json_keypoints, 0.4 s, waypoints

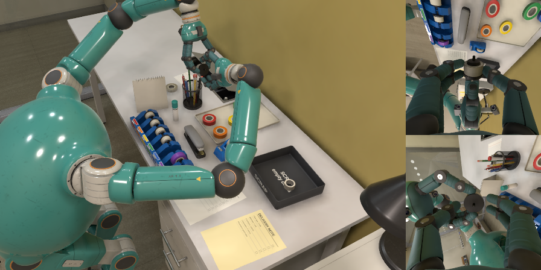R 538 6 300, -12 92 -38, 2 -39 -92, 47, tips 0 -32 145, 12 31 146, -12 32 146. L 535 28 300, 2 -40 -91, 99 12 -3, 31, tips 0 24 145, 12 -23 147, -12 -25 147. Base. Camera 35 -934 985, 34 65 -68, 88 -47 0
{"right": {"points": [552.3, -104.1, 345.9, 537.0, 18.5, 330.5, 538.4, -7.2, 268.9], "thumb": [0.0, -32.4, 145.3], "index": [11.5, 31.5, 146.4], "middle": [-11.5, 31.6, 146.2]}, "left": {"points": [532.0, 76.1, 409.3, 560.1, 30.6, 298.9, 509.7, 24.4, 300.3], "thumb": [0.0, 23.8, 145.1], "index": [11.5, -23.5, 146.6], "middle": [-11.5, -24.7, 146.8]}, "base": [0.0, 0.0, 0.000]}

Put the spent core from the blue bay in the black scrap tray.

{"right": {"points": [551.0, -91.7, 340.6, 536.1, 24.9, 310.7, 536.9, 11.6, 278.7], "thumb": [0.0, -23.6, 145.5], "index": [11.5, 19.8, 146.6], "middle": [-11.5, 20.4, 146.3]}, "left": {"points": [531.9, 76.0, 409.4, 552.7, 29.6, 299.2, 516.9, 25.2, 300.2], "thumb": [0.0, 7.2, 139.1], "index": [11.5, -9.6, 142.7], "middle": [-11.5, -8.8, 142.0]}}
